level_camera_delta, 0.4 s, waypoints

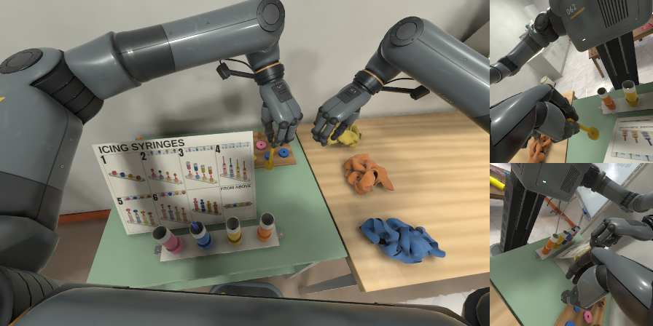R 230 351 362, 0 100 0, -92 0 -38, 22, tips 17 27 124, 25 66 125, 6 66 125, -13 40 66. L 73 324 326, 0 100 0, -58 -1 81, 0, tips 17 -37 124, 24 -55 125, 6 -51 125, -13 -41 61. Base. Camera 606, 0 79 62, 100 0 0

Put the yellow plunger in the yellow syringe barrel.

R500500500500500500501t500500500i500500500m500500500r500500500 L424492371499546500500t501495499i500503499m500501499r500500500 B500500500
